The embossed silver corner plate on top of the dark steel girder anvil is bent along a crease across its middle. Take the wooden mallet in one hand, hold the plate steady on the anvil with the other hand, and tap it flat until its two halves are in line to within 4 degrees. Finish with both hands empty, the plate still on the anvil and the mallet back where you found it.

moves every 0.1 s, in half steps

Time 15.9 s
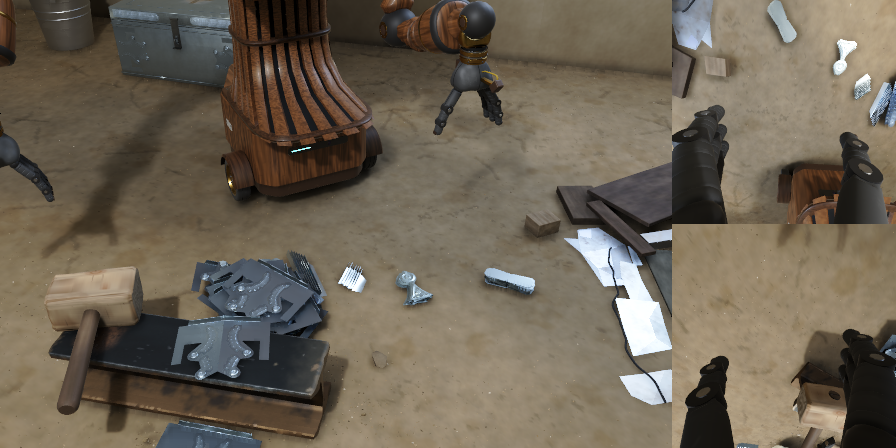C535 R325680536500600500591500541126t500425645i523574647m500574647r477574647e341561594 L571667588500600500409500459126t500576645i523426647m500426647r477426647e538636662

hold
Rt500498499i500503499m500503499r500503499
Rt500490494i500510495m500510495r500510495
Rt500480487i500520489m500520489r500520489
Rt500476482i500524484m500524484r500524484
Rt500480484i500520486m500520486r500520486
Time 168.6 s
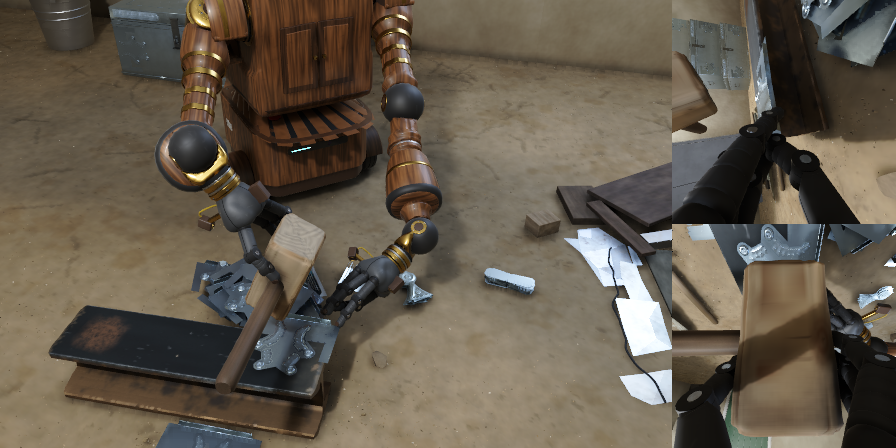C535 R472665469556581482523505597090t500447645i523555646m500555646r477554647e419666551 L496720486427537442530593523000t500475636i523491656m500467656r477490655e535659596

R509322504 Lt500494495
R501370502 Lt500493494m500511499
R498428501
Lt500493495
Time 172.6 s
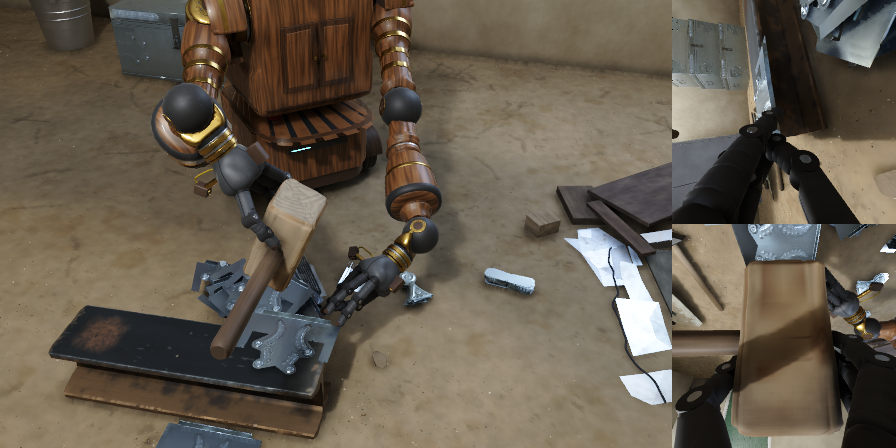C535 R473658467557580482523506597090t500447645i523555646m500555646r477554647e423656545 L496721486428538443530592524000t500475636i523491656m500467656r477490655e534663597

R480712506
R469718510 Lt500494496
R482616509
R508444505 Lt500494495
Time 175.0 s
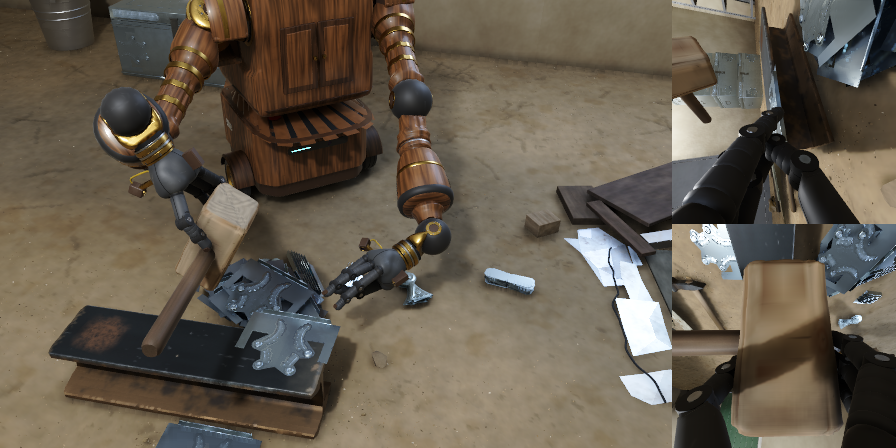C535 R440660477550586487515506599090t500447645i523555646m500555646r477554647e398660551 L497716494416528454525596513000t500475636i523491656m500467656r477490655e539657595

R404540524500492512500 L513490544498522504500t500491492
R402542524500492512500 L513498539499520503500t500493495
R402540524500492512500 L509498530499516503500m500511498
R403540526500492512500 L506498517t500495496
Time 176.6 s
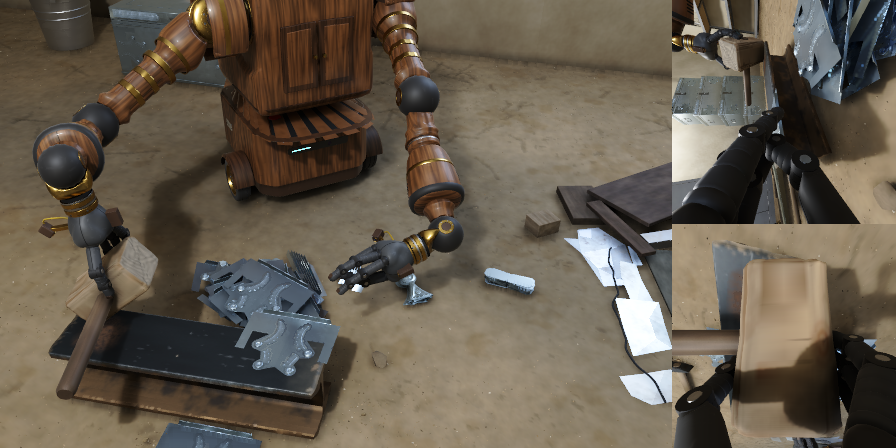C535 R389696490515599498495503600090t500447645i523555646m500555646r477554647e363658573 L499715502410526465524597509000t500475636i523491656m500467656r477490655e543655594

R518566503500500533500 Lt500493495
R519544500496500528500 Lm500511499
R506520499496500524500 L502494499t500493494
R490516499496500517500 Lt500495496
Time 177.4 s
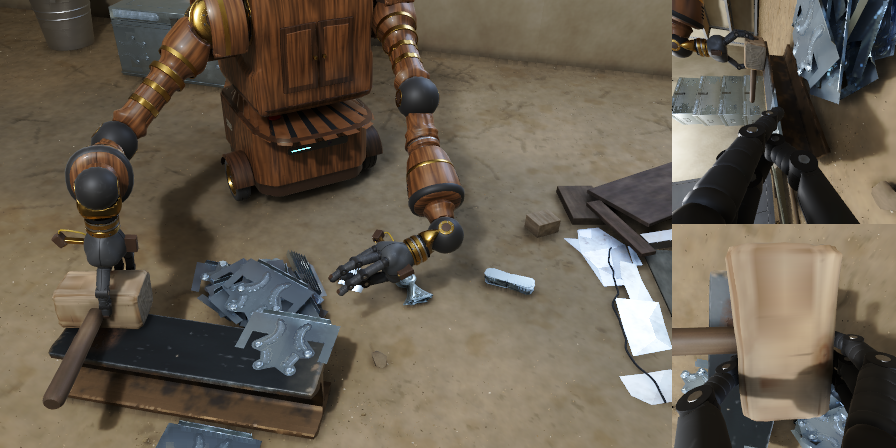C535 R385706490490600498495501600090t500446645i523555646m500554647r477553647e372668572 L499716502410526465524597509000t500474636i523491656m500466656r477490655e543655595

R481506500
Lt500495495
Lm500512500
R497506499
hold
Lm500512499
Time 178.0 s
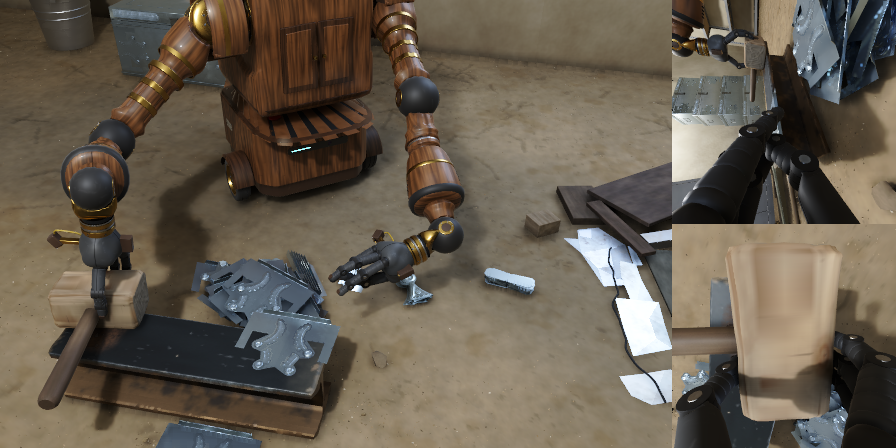C535 R383706490491600499495501600090t500446645i523555646m500554647r477553647e371667573 L499716502410526465524597509000t500475636i523491656m500467656r477490655e543655594

Lm500514498
L500500500m500512499
Lm500511499
L498502501t500495496
hold
L500500500m500511499
hold
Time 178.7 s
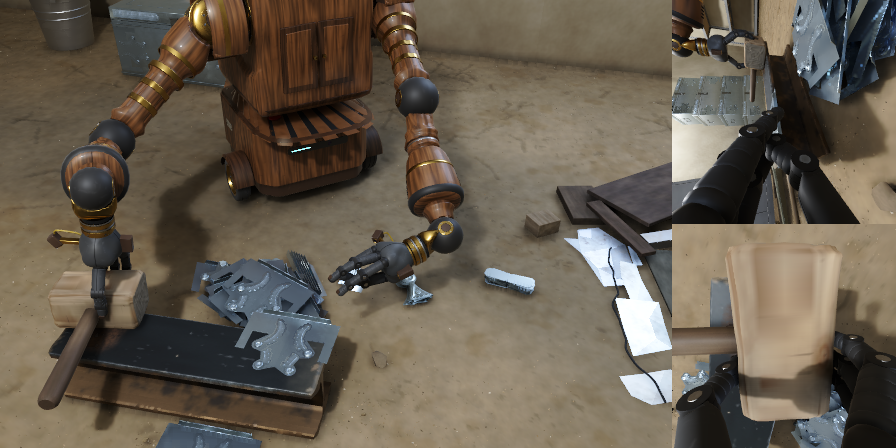C535 R383706490491600499495501600090t500446645i523555646m500554647r477553647e371667573 L499716502410526465524597509000t500475636i523491656m500467656r477490655e543656595

Lt500499499i500497501m500504500r500497501
Lt500521512i500480502m500492500r500481502
Lt500556520i500464500m500471497r500464500
Lt500587512i500445492m500462493r500447493
Lt500587499i500452491m500463491r500451490
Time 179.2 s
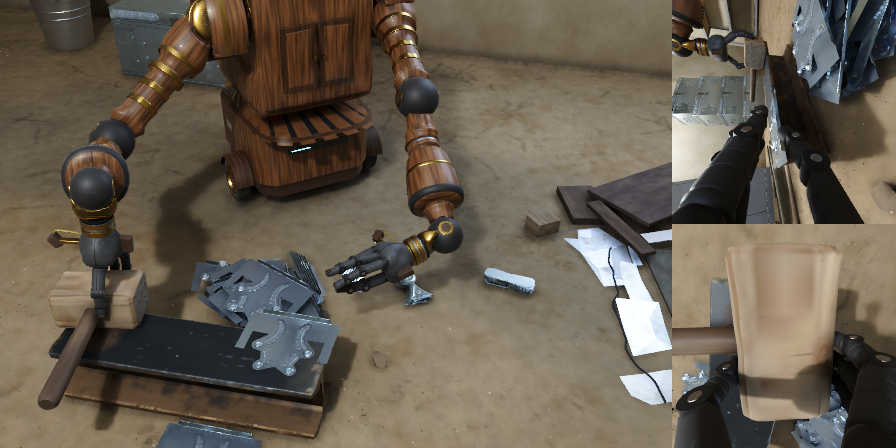C535 R383706490491600499495501600090t500446645i523555646m500554647r477553647e371667573 L499716502410526465524597509052t500514654i523464658m500445654r477461657e543656595

Lt500562491i500461489
Lt500537489i500479491r500482493
Lt500517494
Li500493495m500500499
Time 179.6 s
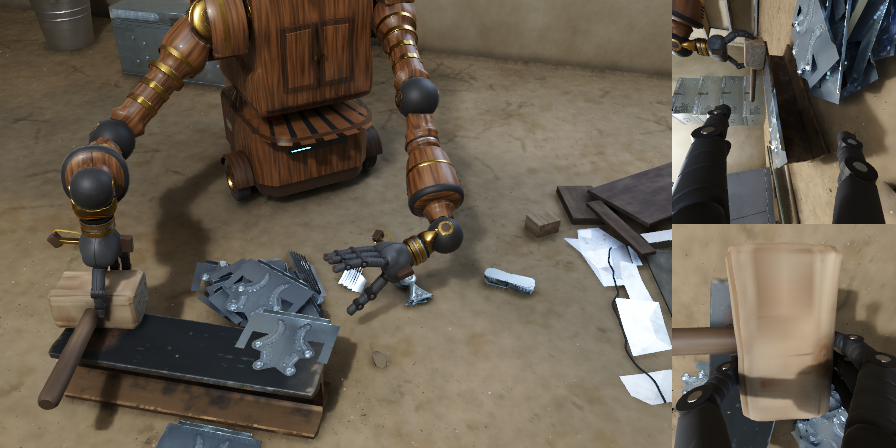C535 R383706490491600499495501600090t500446645i523555646m500554647r477553647e371667573 L499716502410526465524597509126t500576646i523430649m500423647r477427647e543656595

R497510499t500517500i500490501m500491501r500492501 Lt500502499
Rt500501500i500500501m500500501r500500501
R497510499497500499500t500498500i500501500m500501500r500501500 Lt500499500m500500499
Rt500497500i500502500m500502500r500502500
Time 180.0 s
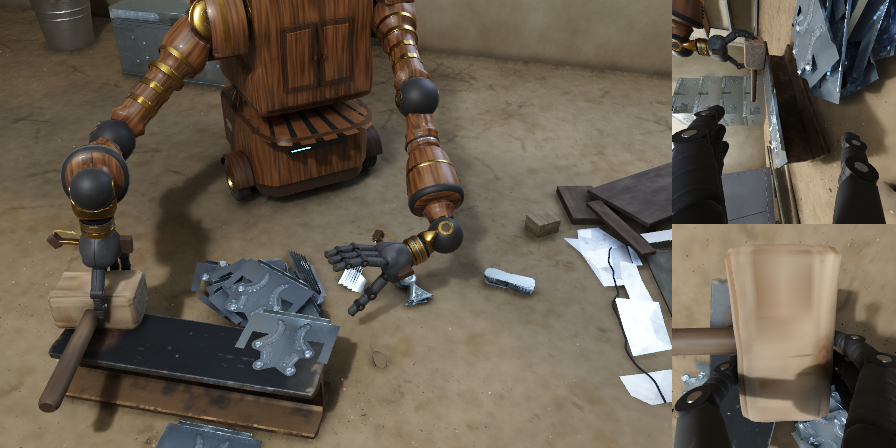C535 R383707490490600499495501600094t500443645i523557646m500555647r477554647e371668573 L499716502410526465524597509126t500577645i523426646m500424647r477426646e543656595

Rt500498500i500502500m500504500r500504500 Lm500501500
Rt500493500i500506500m500508500r500508500
Rt500488500i500512501m500513500r500513500
Rt500487499i500509500m500509499r500510499 Lt500499500m500501500
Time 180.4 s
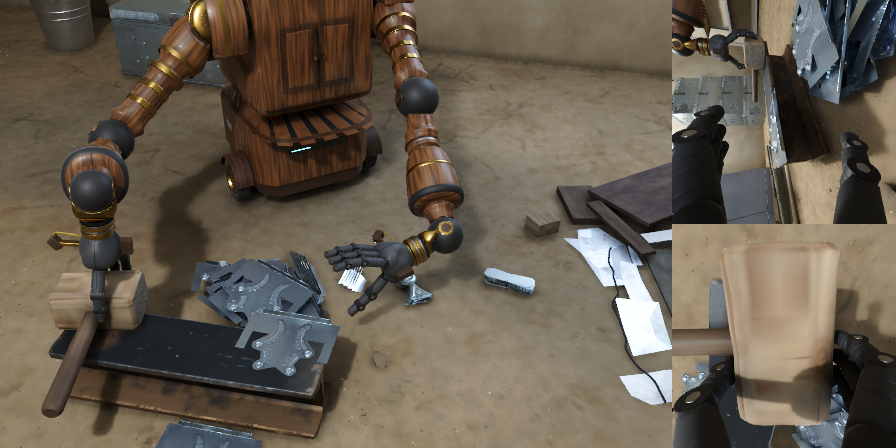C535 R383708490491600498495502600108t500437645i523563646m500563647r477562648e370668573 L499716502410526465524597509126t500576645i523426646m500425646r477426646e543656595

Rt500491499i500505500
Rt500497500m500501500
Ri500500501
hold
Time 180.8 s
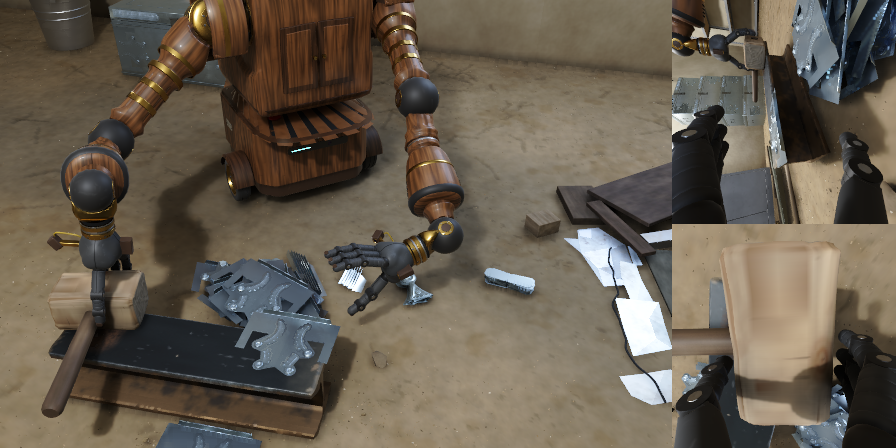C535 R383708490491600497495502600121t500430645i523569647m500568647r477568647e370667573 L499716502410526465524597509126t500575645i523426646m500426646r477426646e543656595

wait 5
R500500500
R500502500
hold
hold
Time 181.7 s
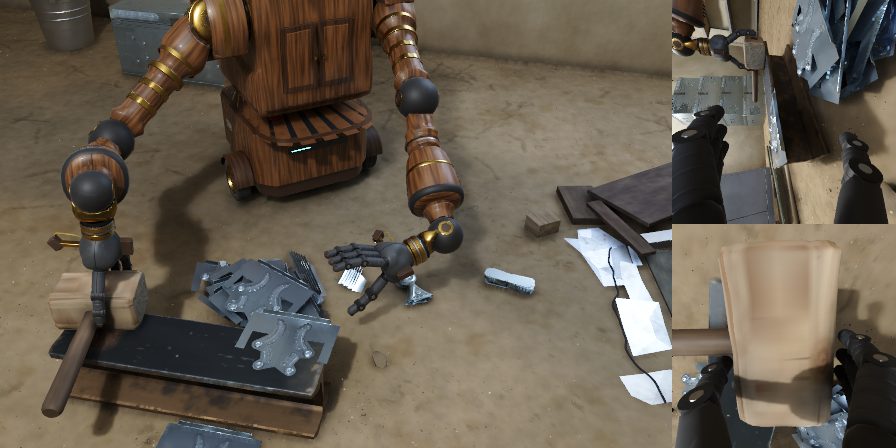C535 R383708490491600497495502600121t500430645i523568647m500568647r477568647e370668573 L499716502410526465524597509126t500575645i523426646m500426646r477426646e543656595

hold
R500494500t500492498i500508498m500508498r500509498
R500484500t500484493i500517493m500517493r500517493
R501470502t500478488i500522488m500523488r500523488
R503458501r500517490
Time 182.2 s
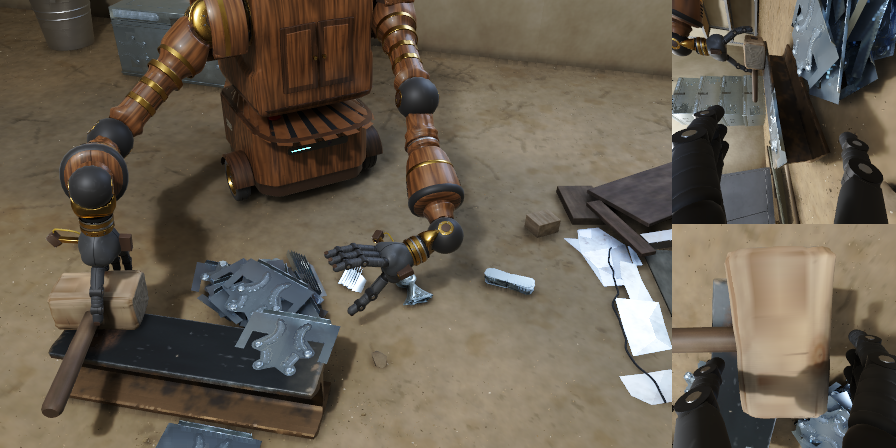C535 R383705490491600497495502600126t500418641i523582642m500582642r477582641e369666573 L499716502410526465524597509126t500575645i523426646m500426646r477426646e543656595

R502444499498500501500i500510493m500510493
R501434497496500500500
R500436488493504500500
R501446476490508499500
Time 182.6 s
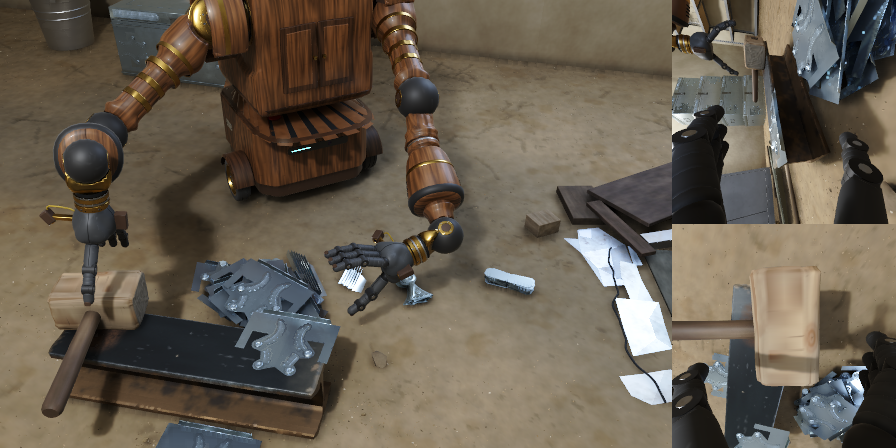C535 R383692489490599494496506600126t500407633i523591635m500592635r477592635e368662571 L499716502410526465524597509126t500575645i523426646m500426646r477426646e543656595

R516468462487512499500
R534488453489516497500
R560504453491516496500
R585510459493514493500
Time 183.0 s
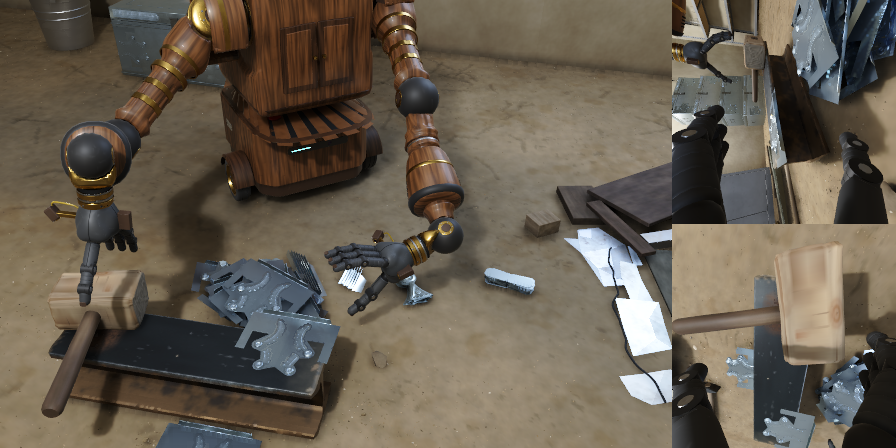C535 R391688479492599487507513599126t500407633i523592635m500592635r477592635e379664564 L499716502410526465524597509126t500575645i523426646m500426646r477426646e543656595

R599516466496514493500
R604516475499512494500
R609516481501508494500
R611514485501506494500
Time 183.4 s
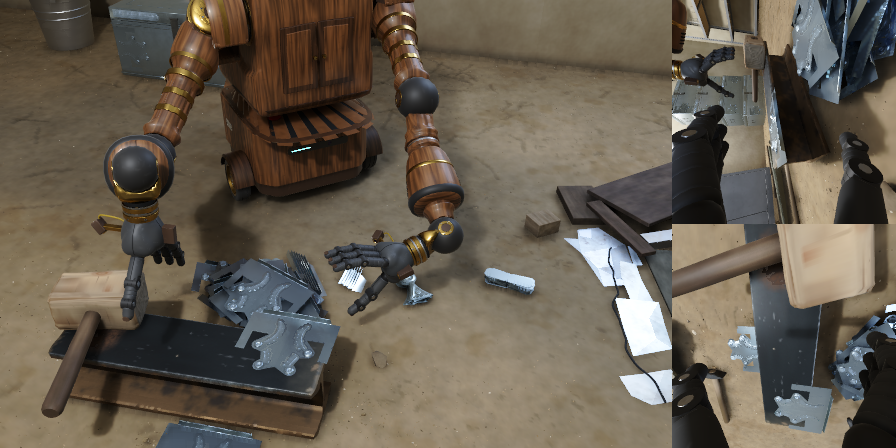C535 R414692473496599487516513598126t500407633i523592635m500592635r477592635e399670557 L499716502410526465524597509126t500575645i523426646m500426646r477426646e543656595

R610514488504506495500
R609514489504506495500
R610514488504508495500
R610514490505506497500
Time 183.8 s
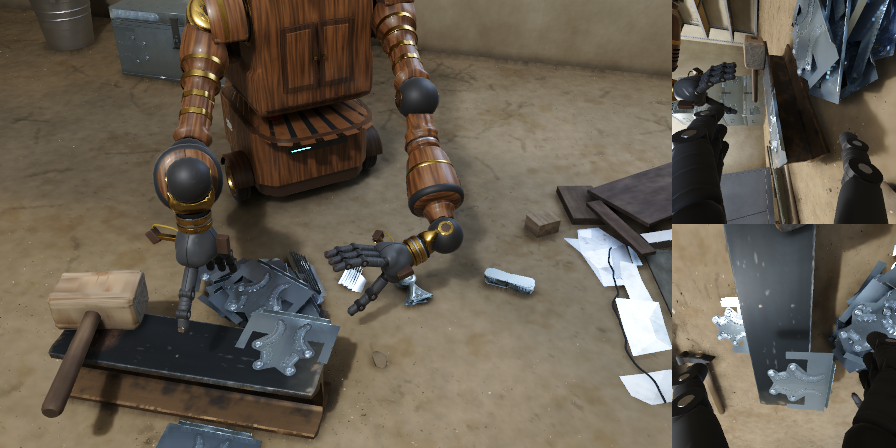C535 R438695471499600491522509597126t500407633i523592635m500592635r477592635e419670553 L499716502410526465524597509126t500575645i523426646m500426646r477426646e543656595

R611512492508506497500
R609512493508506497500
R597510493506504499500
R582510496507502500500
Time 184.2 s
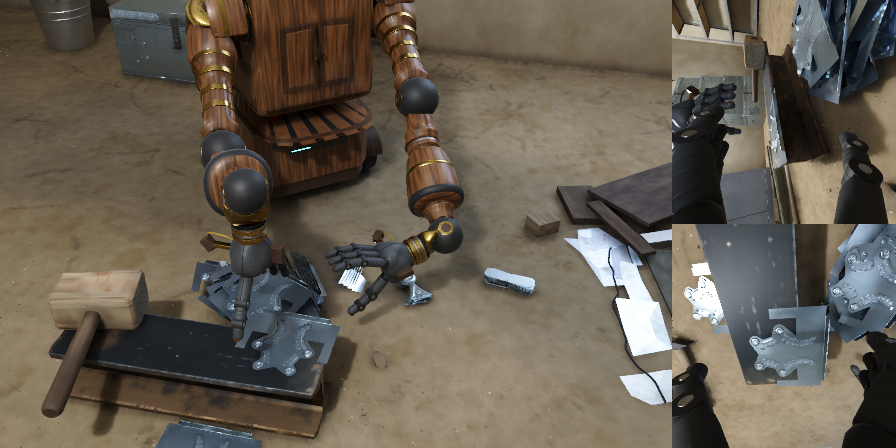C535 R461698469500600497526503597126t500407633i523592635m500592635r477592635e438663550 L499716502410526465524597509126t500575645i523426646m500426646r477426646e543656595

R559506496504502500500
R538502497502502499500
R518500498
R506498499500500500500
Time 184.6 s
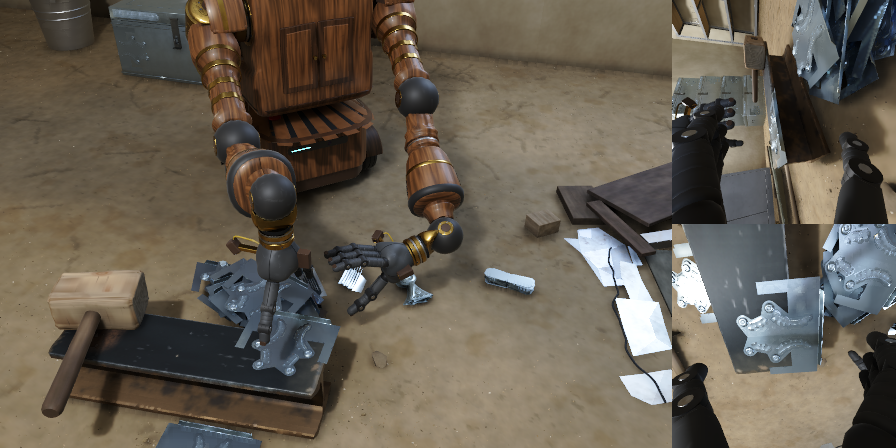C535 R470699469500600500527500596126t500407633i523592635m500592635r477592635e444658549 L499716502410526466524597509126t500575645i523426646m500426646r477426646e543655594

R500500500
hold
hold
hold
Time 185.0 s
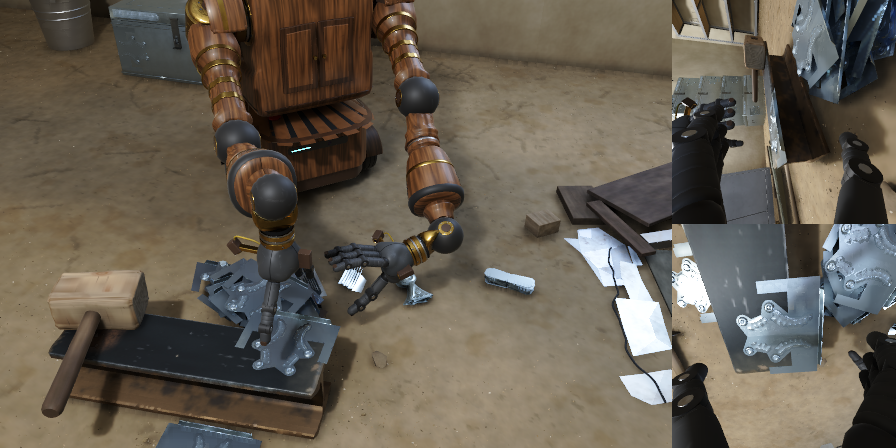C535 R470699469500600500527500596126t500407633i523592635m500592635r477592635e445658549 L499716502410526465524597509126t500575645i523426646m500426646r477426646e543655594

R497506499
R497516499
R500528500
R500538500
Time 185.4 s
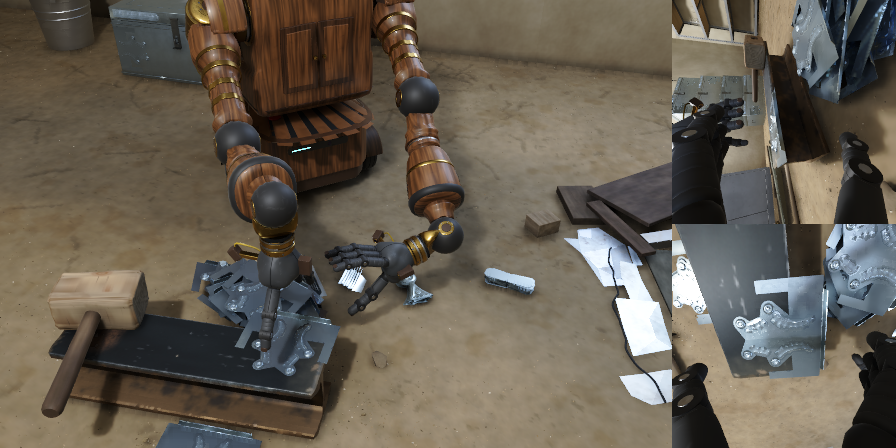C535 R470704469500600500527500596126t500407633i523592635m500592635r477592635e444659549 L499716502410526465524597509126t500575645i523426646m500426646r477426646e543655594

R498548501
R498552501
R498548501
R500540500
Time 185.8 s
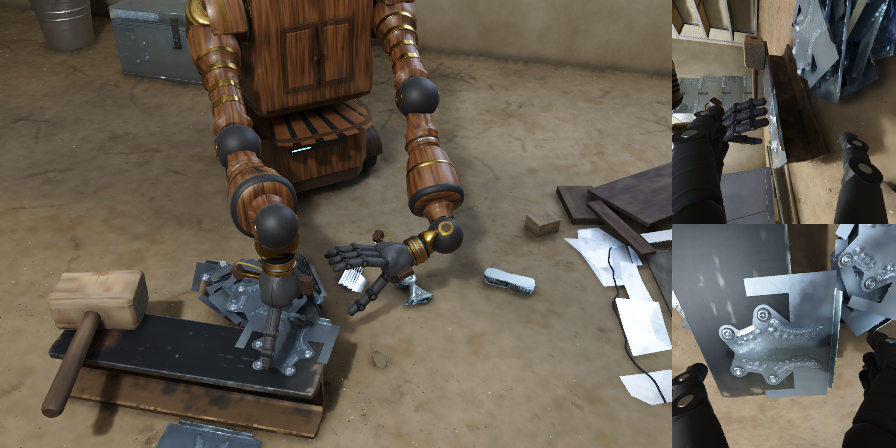C535 R470715469500600500527500596126t500407633i523592635m500592635r477592635e444661550 L499716502410526465524597509126t500575645i523426646m500426646r477426646e543655594

R500530500
R500520500
R500512500
R500506500500498500500
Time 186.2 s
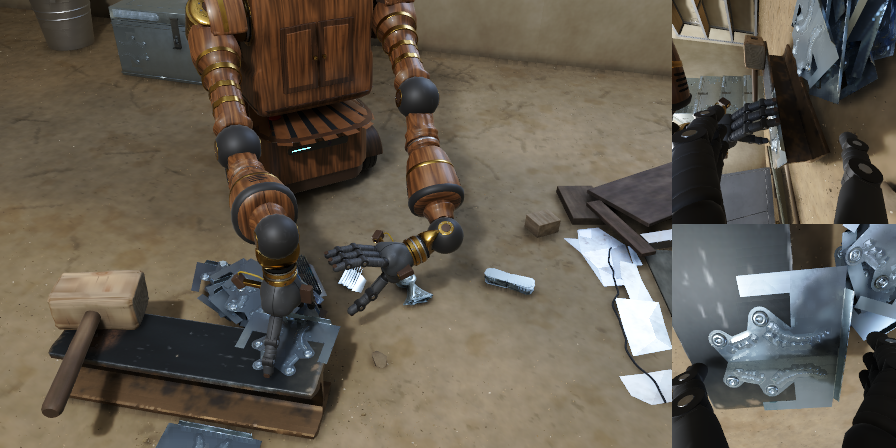C535 R470719469500600500527500596126t500407633i523592635m500592635r477592635e444662551 L499716502410526465524597509126t500575645i523426646m500426646r477426646e543655594

hold
hold
hold
Rt500507505i500492506m500492506r500491506
Rt500511508i500488509m500488509r500487509
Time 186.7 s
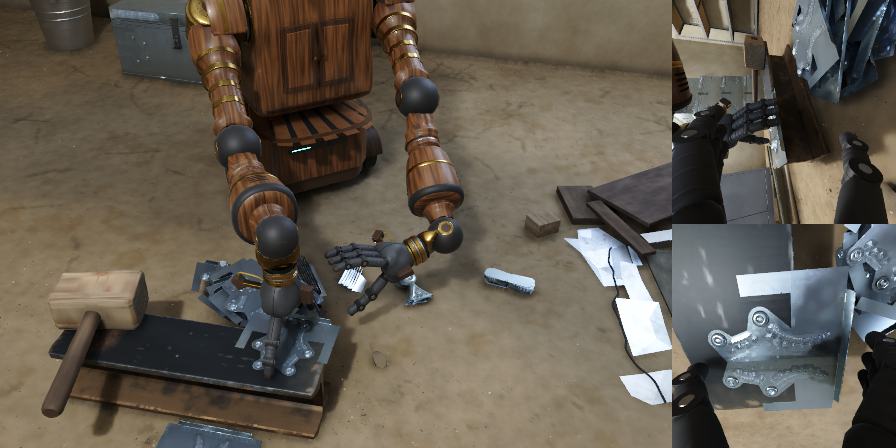C535 R470719469500600500526500597126t500409634i523589637m500589637r477589637e444662551 L499716502410526465524597509126t500575645i523426646m500426646r477426646e543655594

Ri500488508m500488508
Rt500510507i500487508m500488508r500488507
Rt500511506i500494503m500494503r500495503
Rt500510505i500495503m500495503r500495503
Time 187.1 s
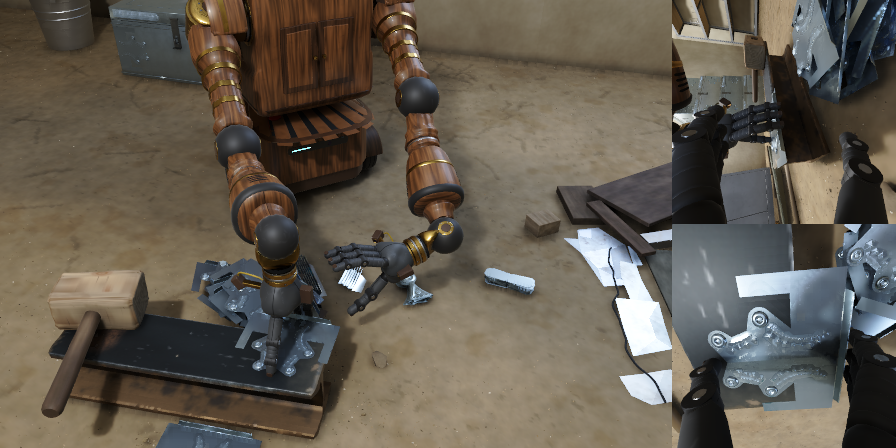C535 R470719469500600500526500597126t500419642i523577645m500577645r477577645e444662551 L499716502410526465524597509126t500575645i523426646m500426646r477426646e543655594

Rt500504503i500496502m500495502r500496502
R499502503
Rt500503502
R501502502t500503501m500500501r500499500
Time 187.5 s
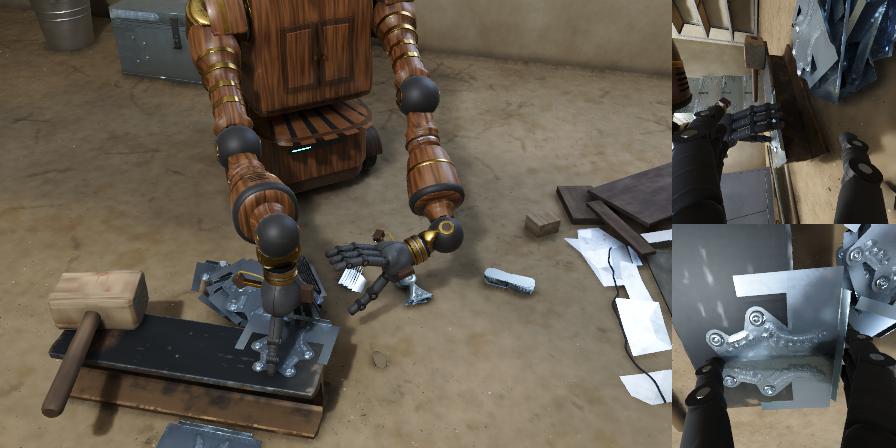C535 R470719469500600499526501597126t500420643i523574647m500574647r477574647e444662551 L500716502410526465524597509126t500575645i523426646m500426646r477426646e543655595

R498502501t500507503i500497501m500499501r500498501
Rt500510504i500495502m500496502r500496502
R498502501m500496501
Rt500510504i500495501m500495501r500495501
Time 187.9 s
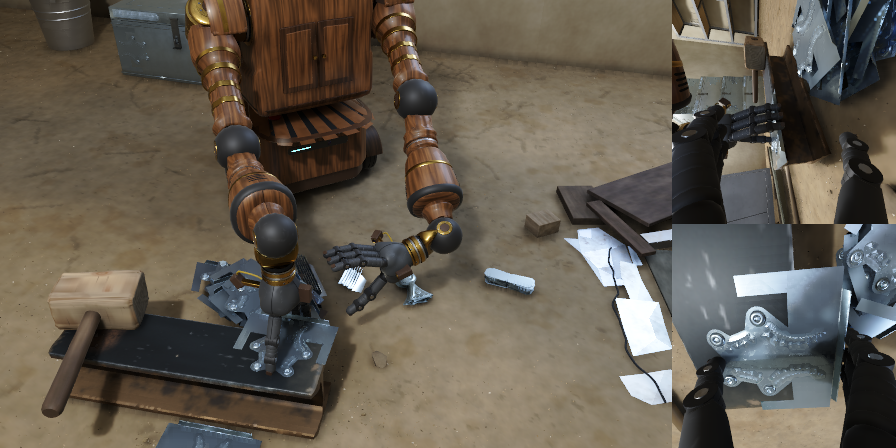C535 R469719469500600499526501597126t500422644i523573647m500573647r477573647e444662551 L499716502410526466524597509126t500575645i523426646m500426646r477426646e542657595

Ri500495501m500496501r500495501 L503500501
L503500501
hold
hold
R497502502
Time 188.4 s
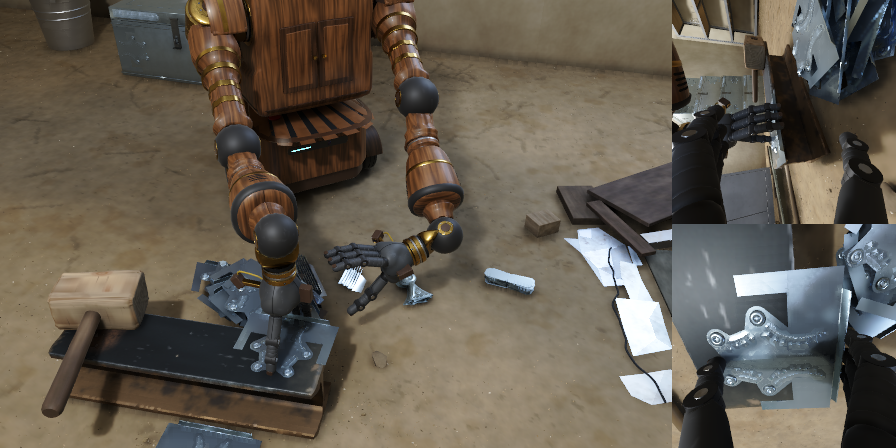C535 R470719469500600499526501597126t500422644i523572647m500572647r477572647e444662551 L499716502410526465524597509126t500575645i523426646m500426646r477426646e543655595

R491502501502498499500
R478502499502494499500
R467502500502492499500t500508503m500497501r500497501
R453502501503490501500t500507503
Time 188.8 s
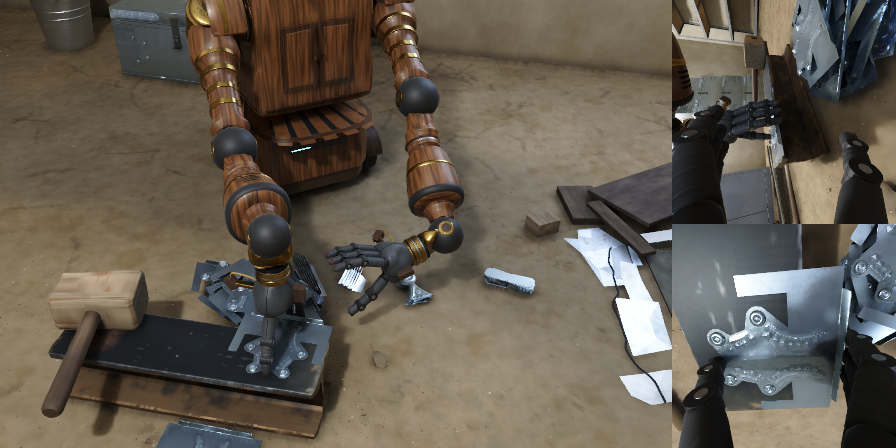C535 R466719468500600499522501597126t500422644i523572647m500572647r477572647e442663551 L499716502410526465524597509126t500575645i523426646m500426646r477426646e543655594

R443500500503486501500m500498501 L500500500
R438500499500486500500i500497501
R438502499500486500500t500506503
R440502498502484499500
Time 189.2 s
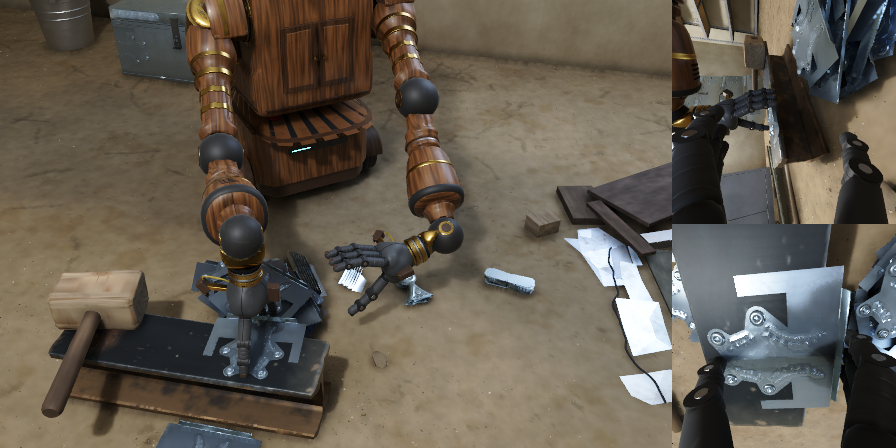C535 R454718468500600499512501599126t500422644i523572647m500573647r477572647e433667552 L499716502410526465524597509126t500575645i523426646m500426646r477426646e543656595

R444502497502486499500
R451502498503488501500
R462502500503490501500
R474502500
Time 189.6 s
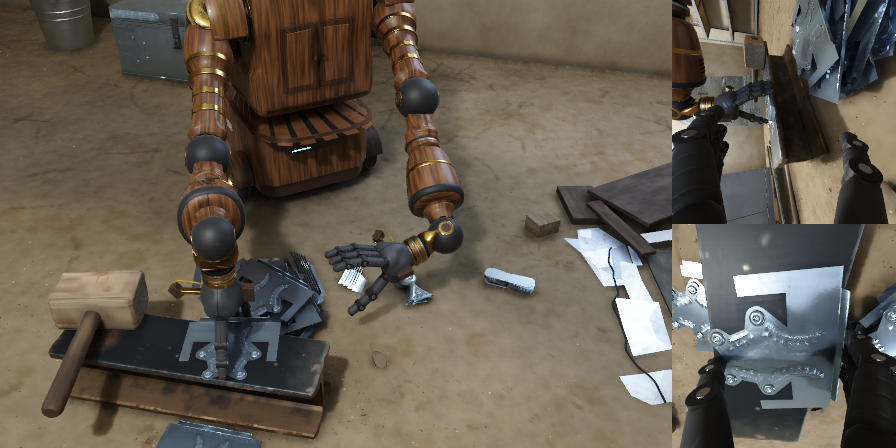C535 R443718467500600499502501600126t500422644i523572647m500572647r477572647e427668551 L499716502410526465524597509126t500575645i523426646m500426646r477426646e543656595

R484502501500498500500
R491502501
R496502500503500501500
R500502500
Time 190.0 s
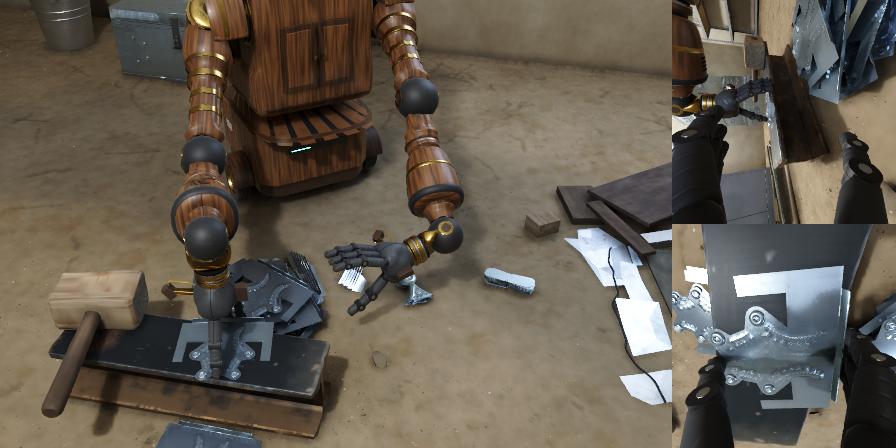C535 R441718467500600499501501600126t500422644i523572647m500572647r477572647e425668552 L499716502410526465524597509126t500575645i523426646m500426646r477426646e543656595

hold
Rt500504502r500498501
Rt500501500i500499500m500499500r500499500
R501502502t500499500i500501500m500501500r500501500 L500498500
Rt500498499i500503500m500503499r500502500
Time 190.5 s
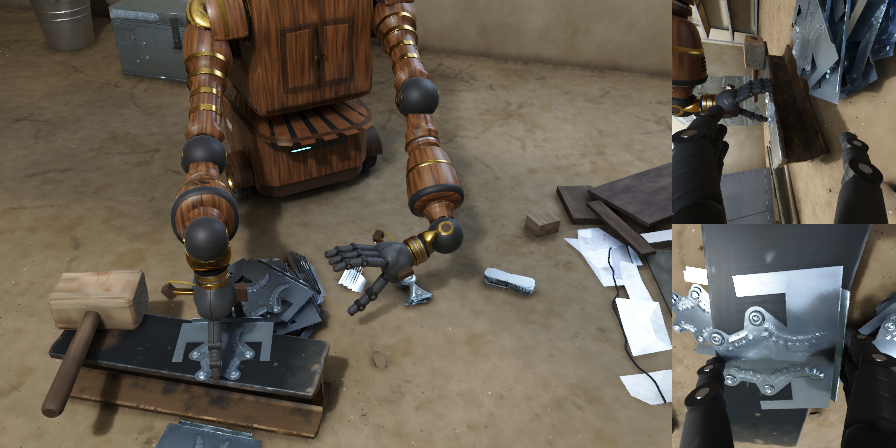C535 R441719467500600499501501600126t500420643i523572647m500573647r477572647e425668552 L499716502410526465524597509126t500575645i523426646m500426646r477426646e543656595

Rt500497498i500504499m500504498r500504499
Rt500496497i500504498m500505497r500505498
Rt500492494i500509494m500509494r500510494
Rt500492494m500508495
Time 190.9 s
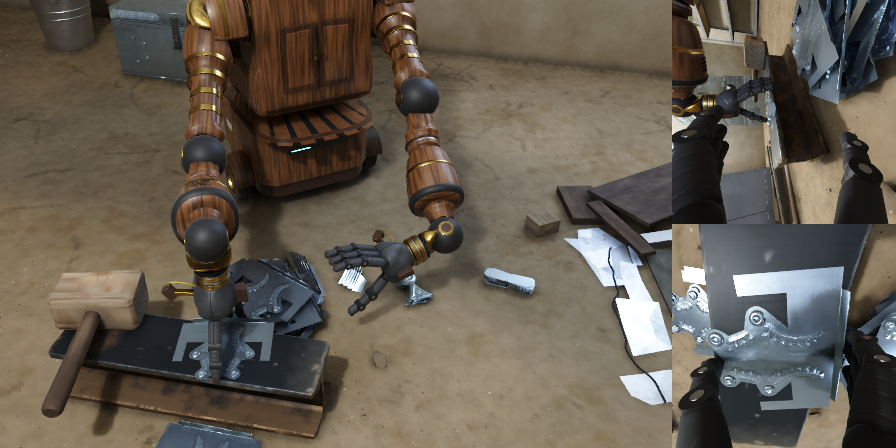C535 R441719467500600500501500600126t500416640i523579644m500579643r477579644e425668552 L499716502410526465524597509126t500575645i523426646m500426646r477426646e543655594

Rt500496497i500507496
Rt500500499
Rt500501501
hold
Rt500501501
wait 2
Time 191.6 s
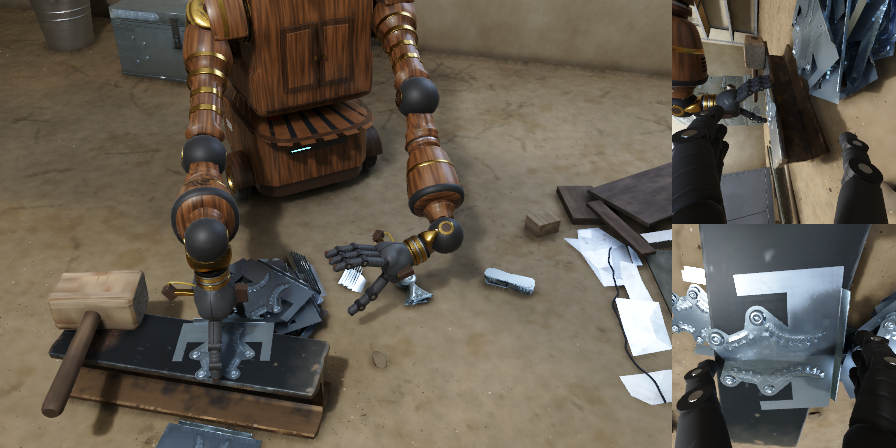C535 R441719467500600500501500600126t500414639i523584641m500583641r477584641e426667551 L499716502410526465524597509126t500575645i523426646m500426646r477426646e543655594

R500492500
R500486500
R500474500
R498462501
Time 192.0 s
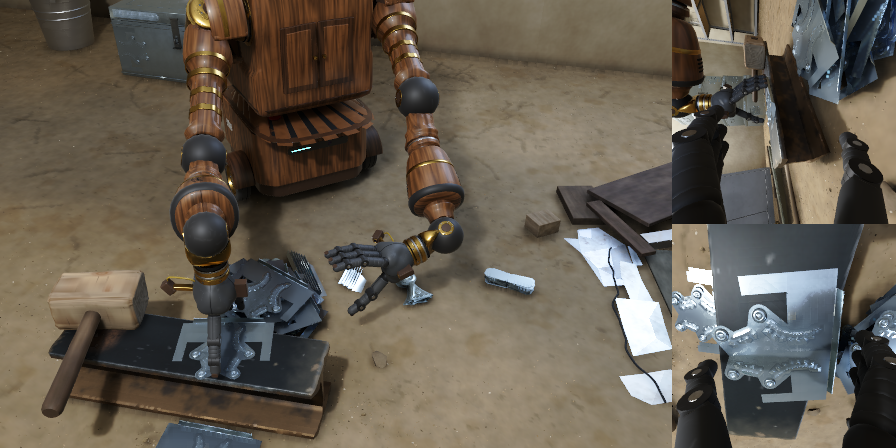C535 R441715467500600500502500600126t500414639i523584641m500583641r477584641e425667551 L499716502410526465524597509126t500575645i523426646m500426646r477426646e543655594

R499450503497500499500
R501440506492500498500
R502430511489502497500
R502422515485504498500
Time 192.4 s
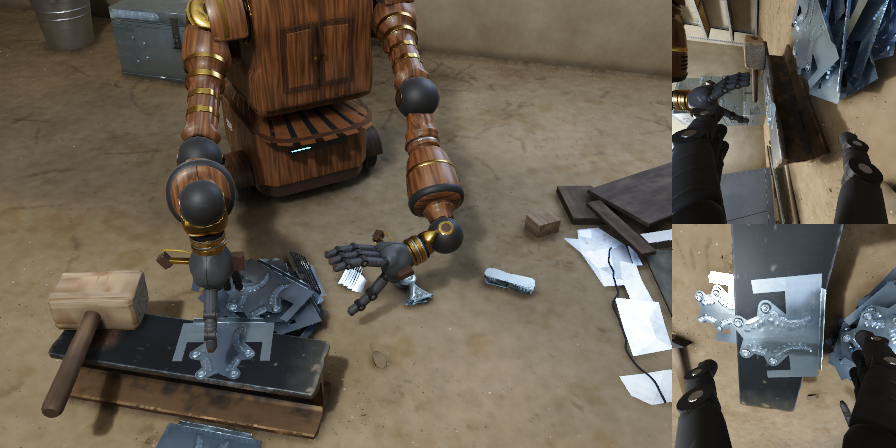C535 R441701469501600493503507600126t500414639i523584641m500583641r477584641e423669552 L499716502410526465524597509126t500575645i523426646m500426646r477426646e543655594

R503416517482504497500
R504414518479504497500
R504422518479504497500
R502434515483502496500 L500500500
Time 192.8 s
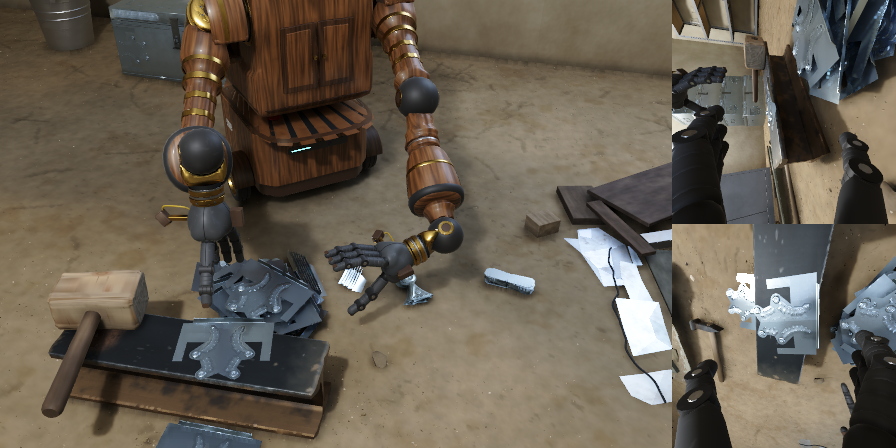C535 R442683472503597477506523597126t500414639i523584641m500583641r477584641e418672555 L499716502410526465524597509126t500575645i523426646m500426646r477426646e543655594

R501454509489502497500
R501470506493502500500
R500486504
hold
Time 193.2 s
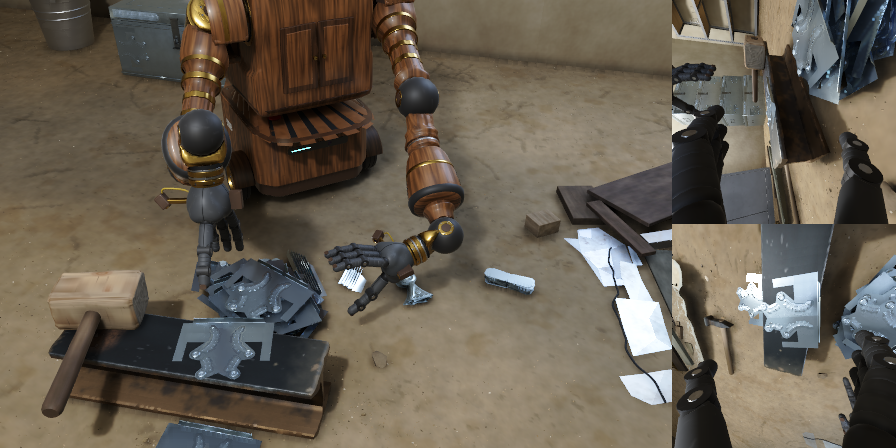C535 R442678474503596472507527596126t500414639i523584641m500583641r477584641e417672555 L499716502410526465524597509126t500575645i523426646m500426646r477426646e543656595

hold
hold
hold
hold
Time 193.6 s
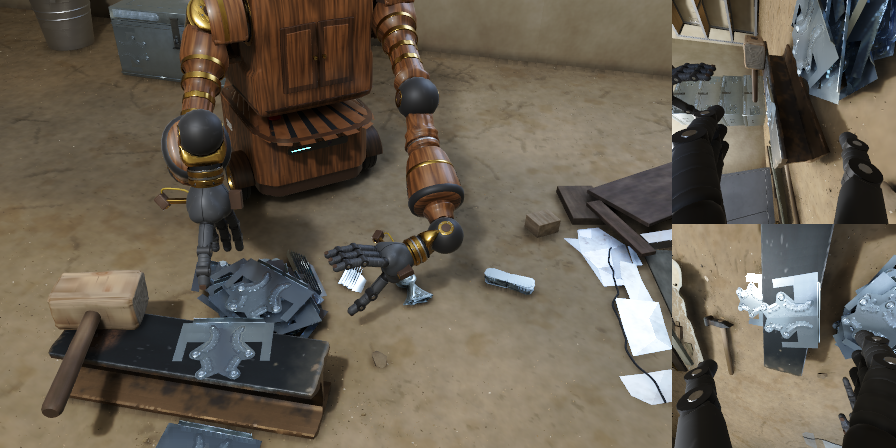C535 R442678474503596472507527596126t500414639i523584641m500583641r477584641e417672555 L499716502410526465524597509126t500575645i523426646m500426646r477426646e543656595

hold
hold
